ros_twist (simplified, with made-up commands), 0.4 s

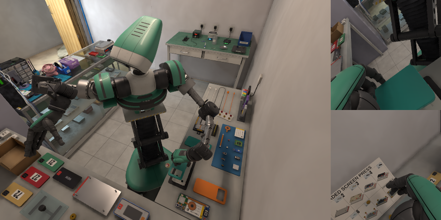R 383 -433 408, 84 2 -55, -9 -98 -17, 96, tips 15 -12 123, 21 106 124, 4 106 125, -13 107 122, -28 104 102. L 438 81 82, 0 1 -100, 71 70 1, 49, tips 17 -4 124, 15 -92 125, 6 -45 63, -10 -43 56, -22 -42 51. Base. Camera 849 -144 893, -69 24 -68, 35 94 -2

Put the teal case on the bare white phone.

right_twist: {linear: {x: 0.000, y: 0.000, z: 0.000}, angular: {x: 0.00, y: 0.00, z: 0.00}}
right_gripper: {position: 0.096}
right_thumb: {thumb_x: 0.000, thumb_y: 0.000, thumb_z: 0.000}
right_index: {index_x: 0.000, index_y: 0.000, index_z: 0.000}
right_middle: {middle_x: 0.000, middle_y: 0.000, middle_z: 0.000}
right_ring: {ring_x: 0.000, ring_y: 0.000, ring_z: 0.000}
right_little: {little_x: 0.000, little_y: 0.000, little_z: 0.000}
left_twist: {linear: {x: 0.013, y: 0.018, z: -0.036}, angular: {x: 0.00, y: 0.00, z: -0.01}}
left_gripper: {position: 0.034}
left_thumb: {thumb_x: -0.002, thumb_y: -0.002, thumb_z: -0.002}
left_index: {index_x: 0.000, index_y: 0.000, index_z: 0.000}
left_middle: {middle_x: 0.000, middle_y: 0.000, middle_z: 0.000}
left_ring: {ring_x: 0.000, ring_y: 0.000, ring_z: 0.000}
left_little: {little_x: 0.000, little_y: 0.000, little_z: 0.000}
cmd_vel: {linear: {x: 0.000, y: 0.000}, angular: {z: 0.000}}
